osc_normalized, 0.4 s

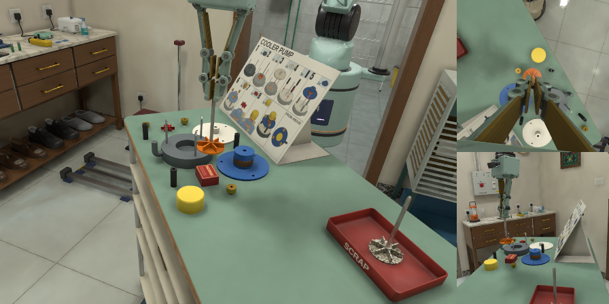R 874 -181 254, 14 2 -99, 9 -100 0, 6. Camera 1507 66 499, -82 -26 -50, -35 93 8

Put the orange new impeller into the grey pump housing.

[-0.404, -0.423, 0.057, 0.000, 0.000, 0.000, 0.99]
